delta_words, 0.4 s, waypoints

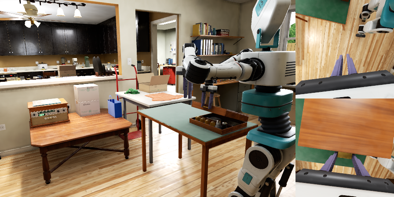R 447 399 1499, -10 99 -6, 52 0 -85, 60. L 221 230 1101, -1 100 0, 79 1 -62, 16. Base. Camera 578, 0 21 98, 100 2 0

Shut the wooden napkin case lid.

R left 14 down 42 near 9 tipaway 4 tipright 6 close 6 L right 0
